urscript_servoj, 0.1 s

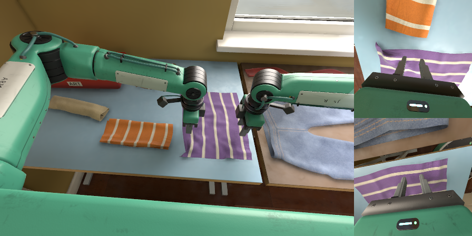R joints 91 49 -108 120 -98 75 -18, 482 -209 41, 0 0 -100, -100 1 0, 36. L joints 87 17 -101 106 83 -79 0, 479 -15 42, 0 0 -100, 100 0 0, 36. Torso joints 552. Base. Head 4 54. Camera 128 4 573, 58 4 -81, 7 -100 0
servoj([1.5944, 0.8582, -1.8878, 2.0916, -1.7161, 1.3025, -0.3134]) # right
rq_move(172) # right
servoj([1.5128, 0.2955, -1.7708, 1.8542, 1.4552, -1.3830, 0.0022]) # left
rq_move(171) # left
set_torso([0.552])
set_base([0.000, 0.000, 0.0000])
set_head([0.0714, 0.9424])

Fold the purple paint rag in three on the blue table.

servoj([1.6031, 0.8426, -1.9029, 2.0608, -1.7098, 1.2866, -0.3289]) # right
servoj([1.5090, 0.2903, -1.7722, 1.8271, 1.4545, -1.3767, -0.0189]) # left
set_base([0.000, 0.000, 0.0001])
